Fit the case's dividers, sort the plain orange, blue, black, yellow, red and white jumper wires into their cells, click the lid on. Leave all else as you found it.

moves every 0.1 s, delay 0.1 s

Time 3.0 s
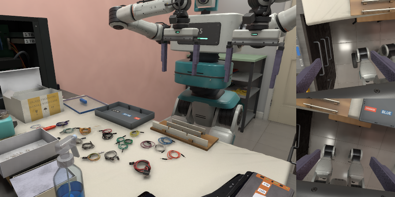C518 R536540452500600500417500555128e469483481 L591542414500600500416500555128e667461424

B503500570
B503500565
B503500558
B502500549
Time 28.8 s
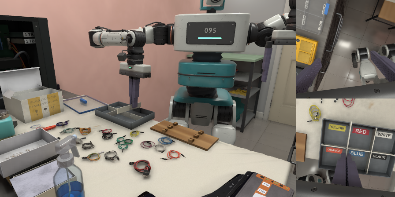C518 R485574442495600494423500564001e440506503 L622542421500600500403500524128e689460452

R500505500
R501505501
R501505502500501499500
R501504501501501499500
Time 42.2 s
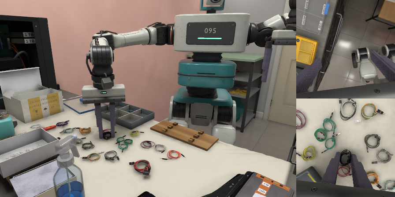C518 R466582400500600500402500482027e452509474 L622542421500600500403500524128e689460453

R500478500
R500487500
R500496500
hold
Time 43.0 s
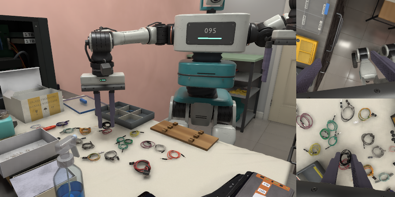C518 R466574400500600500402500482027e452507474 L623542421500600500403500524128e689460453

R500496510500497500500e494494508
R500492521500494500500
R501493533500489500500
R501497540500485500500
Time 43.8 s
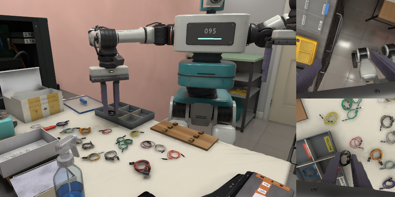C518 R467572425500600499412499452027e440505499 L623542421500600500403500525128e689461453

R501500545501482500500
R501500545501482500500
R501501546501483499500
R501501544501483499500
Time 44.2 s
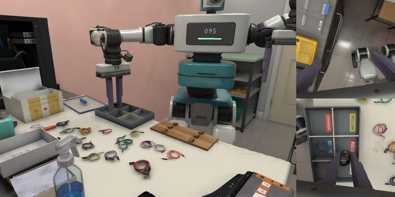C518 R467572445500600499429499430027e438503518 L623542421500600500403500524128e689461453

R501506538501487500500
R501512531501491500500
R501516518
R500519505
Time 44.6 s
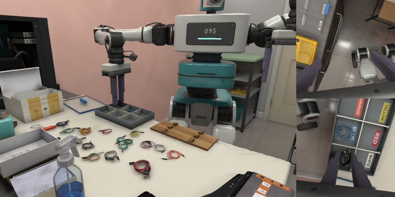C518 R467576461500600499443500418027e440502531 L623542421500600500403500524128e689461453

R500519500
R500515500
R500508500
hold
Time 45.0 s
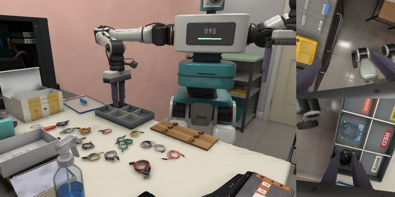C518 R468583461500600500443500418027e440503530 L622542421500600500403500524128e689461453

hold
hold
R499500500500500500510
hold
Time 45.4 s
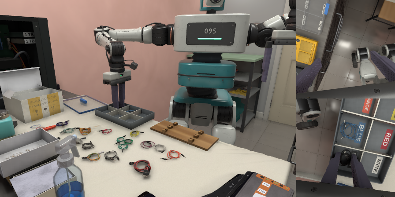C518 R468583461500600500442500418027e440503530 L623542421500600500403500524128e689461453

R500500500
hold
R500492500
R500478500
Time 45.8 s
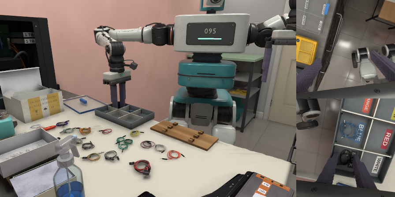C518 R467583461500600500442500418037e440503530 L622542421500600500403500524128e689461453

R506475489
R517485470
R524494455500500500508e496504442
R528498451e501504439
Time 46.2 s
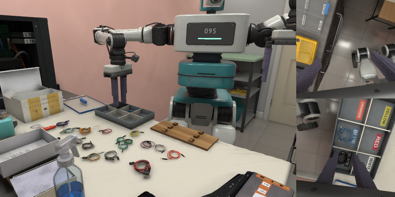C518 R472575453501600500442500418037e438504516 L622542421500600500403500524128e689461453

R527499451e507504439
R528501452
R527500451
R527500450
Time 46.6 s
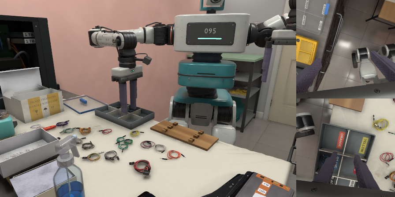C518 R484574431500600500442501418045e443506490 L622542421500600500403500524128e689461453

R527500451
R528500451
R528500450
R527500450e534498458
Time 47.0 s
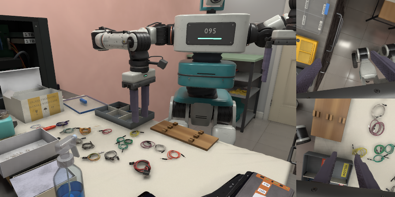C518 R496574409500600501442501418045e456507468 L622542421500600500403500524128e689461453

R526500451
R526500451
R524500457
R518499467
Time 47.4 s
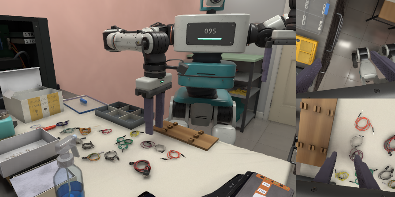C518 R508575388500600501442501418045e474507452 L623542421500600500403500525128e689461453

R510499479
R503500491
hold
hold
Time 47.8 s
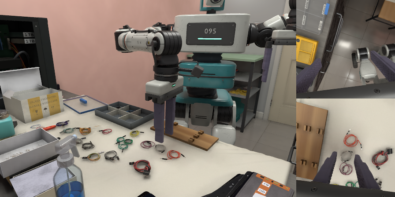C518 R512574381500600500442500418045e479507448 L623542421500600500403500525128e689461453

hold
R497505501500501500497
R495510502500503500500
R493515503500506500500
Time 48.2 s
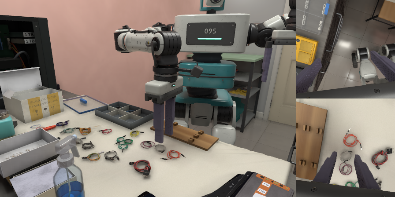C518 R511576381500600500441500419043e478508449 L623542421500600500403500524128e689461453

R492517504500507500500
R495518503
R499517501
R500511500
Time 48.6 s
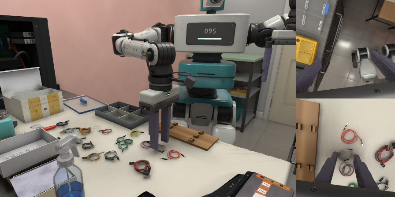C518 R509583382500600500436500423042e477512450 L622542421500600500403500524128e689461453

hold
R500501500500500500484
hold
hold
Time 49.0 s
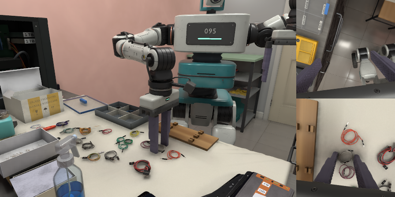C518 R509584382500600500436500423042e477512450 L623542421500600500403500524128e689461453

hold
hold
hold
R500500499500500500497
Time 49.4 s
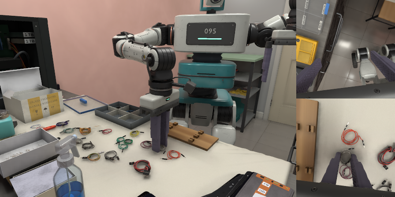C518 R509584382500600500436500423026e477512450 L623542421500600500403500524128e689461453

R501491498e502492497
R503481497
R502476498
R501479500
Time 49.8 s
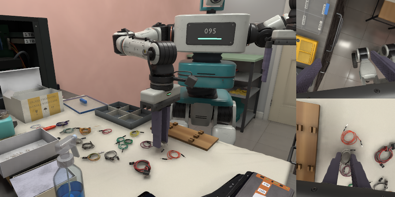C518 R510578382500600500436500423024e477508450 L623542421500600500403500524128e689461453

R500487500
R500495500
hold
hold
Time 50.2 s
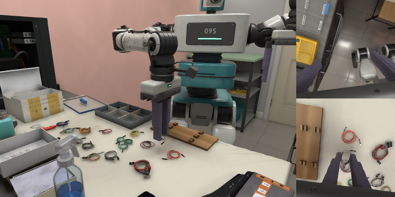C518 R510574382500600500436500423024e477507450 L623542421500600500403500524128e689461453

hold
hold
hold
R499500502
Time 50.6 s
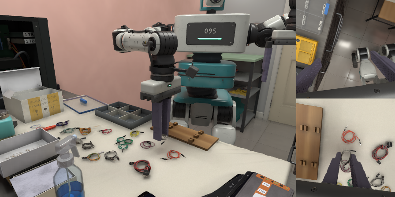C518 R510574382500600500436500423024e477507450 L623542421500600500403500524128e689461453

R493496509500499500500
R485492518500498500500
R475494529500497500500
R468498539500496500500
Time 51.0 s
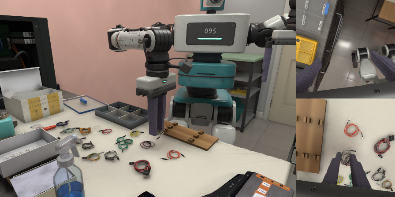C518 R504572389500600499438499422024e468506456 L623542421500600500403500525128e689461453

R465500543500495500500e458498540
R465500543501495500500e463496541
R465500543501495500500
R465500544501495500500
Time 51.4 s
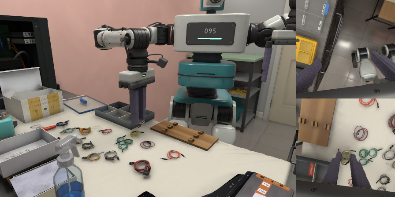C518 R486572411500600499445499417024e451505474 L623542421500600500403500524128e690461453

R465500544501495499500
R465500543501495499500
R465500543501495500500
R465501543501495501500
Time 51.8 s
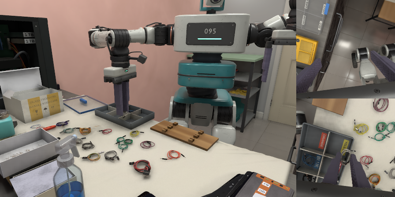C518 R473572427500600499451499413024e441505497 L622542421500600500403500524128e690461453

R465501543501495500500
R465501542501495500500
R470506536501496500500
R478511527
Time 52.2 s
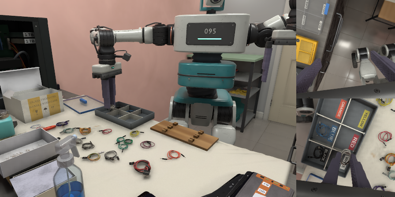C518 R458573445500600499457499410024e438504518 L622542422500600500403500524128e689461453

R488516514501499500500
R496519504
R499519500
R500516500
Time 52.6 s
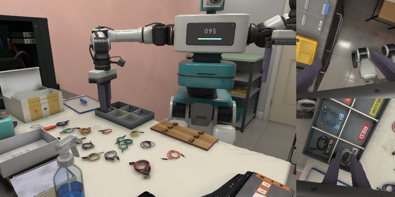C518 R455581449501600500458500409024e439504522 L623542421500600500403500524128e689461453

R501509500
hold
hold
hold
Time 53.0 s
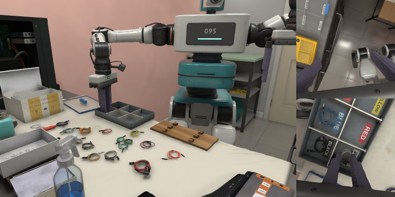C518 R455583449500600500458500409024e439505522 L623542421500600500403500524128e689461453

R500500500500500500512
hold
hold
hold
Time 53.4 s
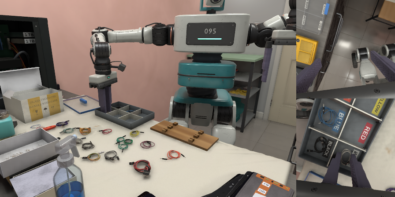C518 R455583449500600500458500409029e439505522 L623542421500600500403500524128e689461453

hold
hold
R500492500
R500478500
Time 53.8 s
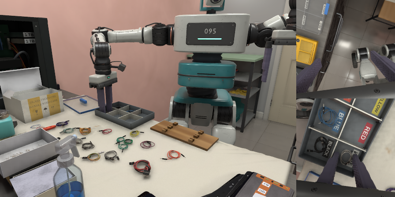C518 R455582449500600500458500409036e439504522 L622542421500600500403500524128e689461453

R502474492500496500500
R506484479500488500500e498497478
R509494469500483500510
R509498467500482500500
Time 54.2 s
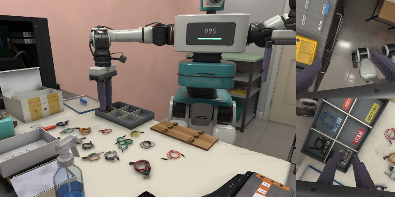C518 R457574441500600500472500404036e438503514 L622542421500600500403500524128e689461453

R510500469500481500500
R510500469500481501500
R509500468499481501500
R509500468499481500500
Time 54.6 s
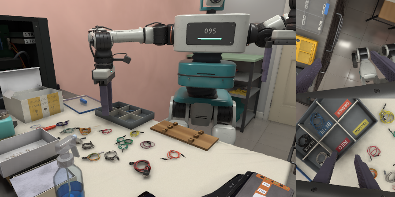C518 R462574427500600500501500400046e440505499 L623542421500600500403500524128e689461453

R509500469499482500500
R509500469499482500500
R508500472500484500500
R506500479500488500500
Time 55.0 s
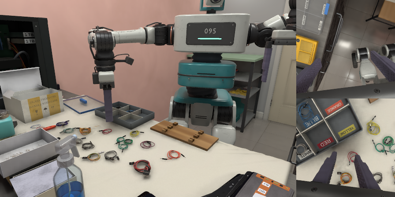C518 R466574414501600501528500404046e445506486 L623542421500600500403500524128e689461453

R504499488499492500500
R501499495
hold
hold
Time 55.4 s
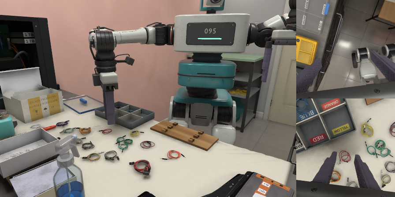C518 R466574410501600500534500406046e446506483 L622542421500600500403500525128e689461453

hold
R498506500500496500500
R495511498500492500500
R493515497500489500500
R493516497500488500500
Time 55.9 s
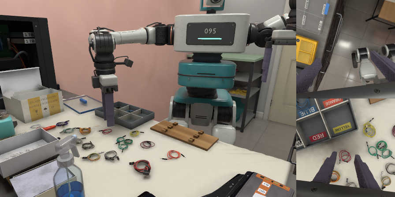C518 R465577410501600500542500409046e446507483 L622542421500600500403500524128e689461453

R495518499500493500500
R498517499
R499510500
R500503500
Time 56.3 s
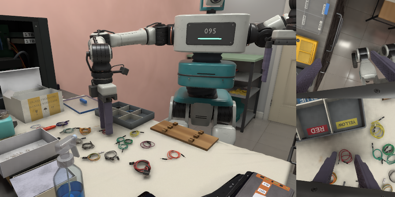C518 R463584409501600500550500413046e447510482 L623542421500600500403500524128e689461453

hold
R500502500500499500480
Re500496499
hold
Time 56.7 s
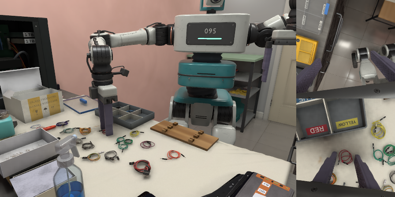C518 R463584409500600500550500414046e447509482 L623542421500600500403500524128e689461453

hold
hold
hold
R500496501500500500497
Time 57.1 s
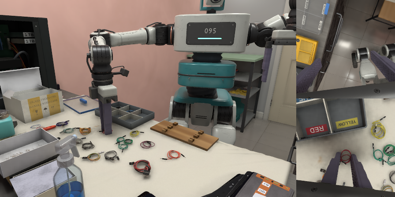C518 R463584409500600500550500414026e447509482 L623542422500600500403500524128e689461453

R500486501
R500477500
R500476499
R500483500
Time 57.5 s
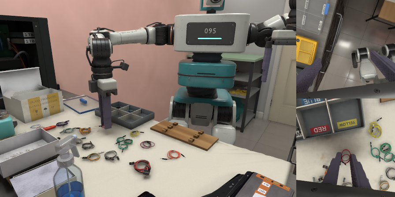C518 R463577409500600500550500414023e446506483 L623542421500600500403500524128e689461453

R500492500
hold
hold
hold
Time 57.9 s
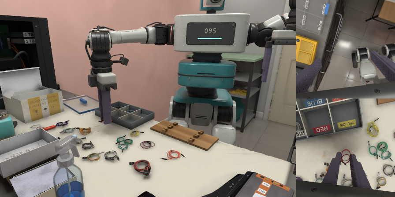C518 R463575409500600500550500414023e446505483 L623542421500600500403500524128e689461453

hold
hold
R502496507
R504492516
R506493528
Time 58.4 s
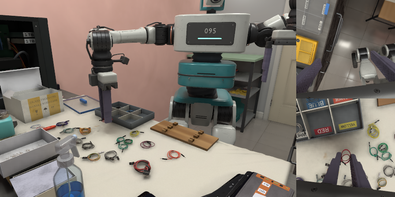C518 R464573413500600500550500414023e445505485 L623542421500600500403500525128e689461453

R508497537500501500500
R509500542
R509502541
R508506534
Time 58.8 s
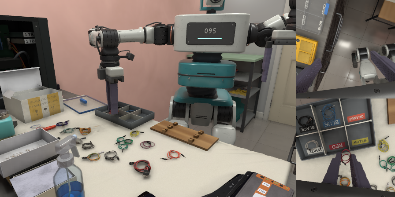C518 R468572430500600499550499413023e440505500 L623542421500600500403500525128e689461453

R506511526
R503517515
R501519504
R500519500
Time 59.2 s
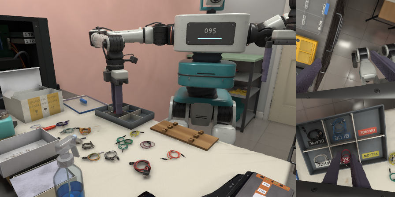C518 R469579437500600500550500413023e439506506 L623542421500600500403500524128e689461453

R500515499
R500509500
hold
hold
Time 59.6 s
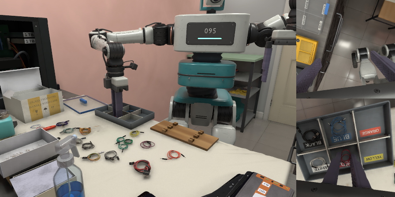C518 R469583437500600500550500413023e439507505 L622542421500600500403500524128e689461453

hold
hold
R500500500500500500512
hold
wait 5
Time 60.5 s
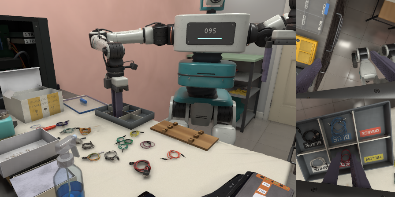C518 R470583437500600500550500413034e439507505 L623542421500600500403500524128e689461453

hold
R500492500
R500478500e499491501
R505475493500496500500
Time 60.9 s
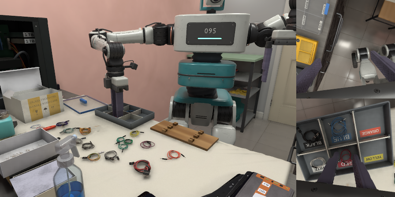C518 R470581437500600500550500413035e439506505 L622542421500600500403500524128e689461453

R513484481500489500500
R519493472500484500505
R521498470500482500500
R521500470500482500500
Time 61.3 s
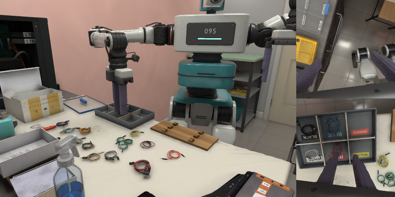C518 R476574428500600500564500423035e442505493 L622542421500600500403500524128e689461453

R521500470500482500500
R521500471499482500500
R520500472499482500500
R517500475499484500500
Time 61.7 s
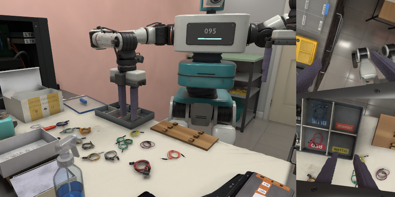C518 R485574415500600500583500444040e448506479 L623542421500600500403500524128e689461453

R513500481500489500500e512496480
R508500489500493500500e507497489
R504500495
hold
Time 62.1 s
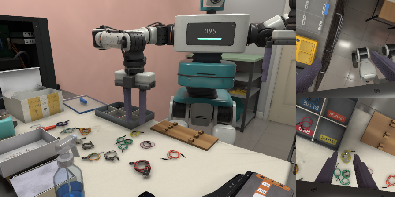C518 R490574408500600501591500458040e452506473 L623542421500600500403500525128e689461453

hold
hold
R498504498
R497510496
R497515494
